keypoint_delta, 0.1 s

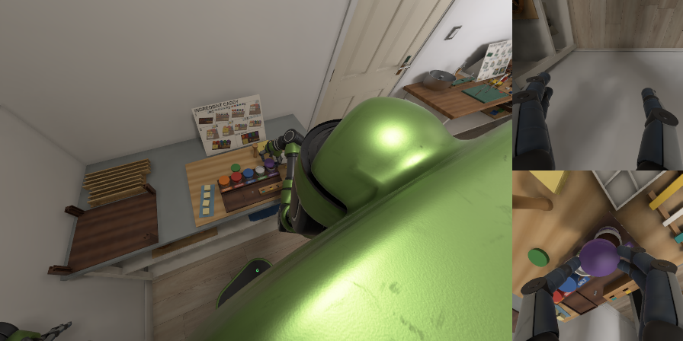R 74 756 582, -13 99 5, 93 14 -35, 50, tips 0 -32 144, 12 35 146, -12 35 146. L -640 787 -179, -14 99 2, 25 6 -97, 126, tips 0 75 145, 12 -74 147, -12 -74 147. Base. Head -45 55. Camera 871, 0 82 57, 100 0 0

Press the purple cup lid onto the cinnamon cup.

R516514502514502496487497505t500530489i500474493m500474493 L500500500 B500500500
